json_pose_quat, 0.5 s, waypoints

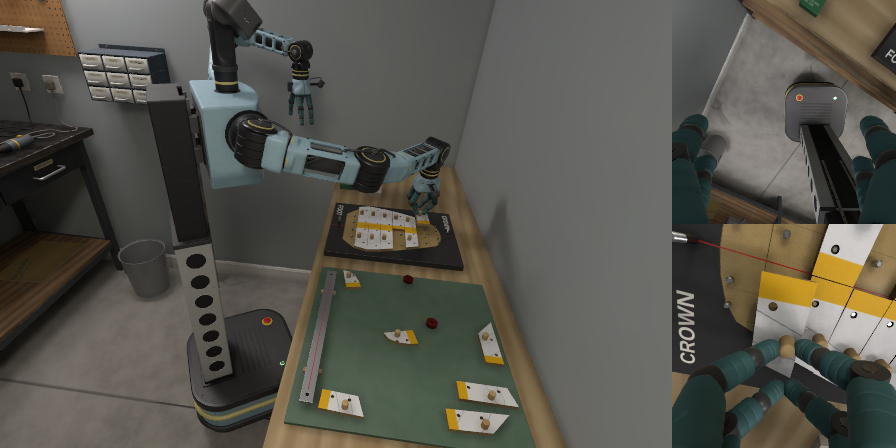R 620 -202 81, 4 13 -99, -97 26 0, 9, tips 19 -10 131, 19 15 131, -19 7 131, -19 -7 131. L 342 229 293, 0 0 -100, 0 -100 0, 112, tips 19 66 131, 19 -66 131, -19 -66 131, -19 66 131. Base. Camera -98 -1049 678, 36 76 -54, 91 -40 5
{"right": {"position": [0.620, -0.202, 0.081], "rotation": [0.055, -0.607, 0.791, 0.042], "gripper": 0.009, "thumb": [0.019, -0.010, 0.131], "index": [0.019, 0.015, 0.131], "middle": [-0.019, 0.007, 0.131], "ring": [-0.019, -0.007, 0.131]}, "left": {"position": [0.342, 0.229, 0.293], "rotation": [0.000, 1.000, 0.001, -0.001], "gripper": 0.112, "thumb": [0.019, 0.066, 0.131], "index": [0.019, -0.066, 0.131], "middle": [-0.019, -0.066, 0.131], "ring": [-0.019, 0.066, 0.131]}, "base": [0.000, 0.000, 0.000]}

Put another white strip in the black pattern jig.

{"right": {"position": [0.620, -0.204, 0.080], "rotation": [0.055, -0.606, 0.792, 0.042], "gripper": 0.000, "thumb": [0.019, -0.006, 0.130], "index": [0.019, 0.009, 0.129], "middle": [-0.019, 0.003, 0.129], "ring": [-0.019, -0.003, 0.129]}, "left": {"rotation": [0.000, 1.000, 0.001, 0.000]}}
